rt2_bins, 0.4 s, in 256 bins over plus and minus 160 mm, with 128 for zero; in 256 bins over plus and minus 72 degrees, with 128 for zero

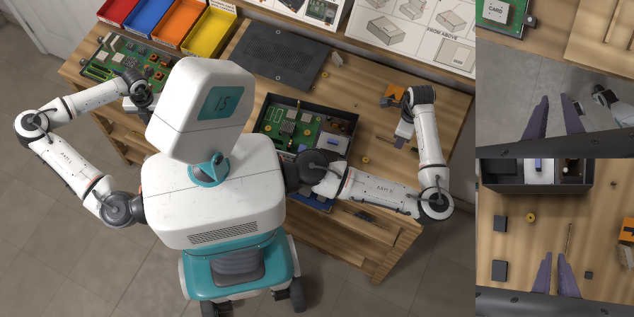R 195 -578 79, 0 1 -100, 78 -63 -1, 13. L 421 170 107, -1 0 -100, -25 -97 0, 26. Base. Camera -433 -78 1448, 45 1 -89, -18 -98 -10

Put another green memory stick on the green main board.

0 109 72 118 128 128 128 230 128 128 128 128 128 128 204 128 128 128
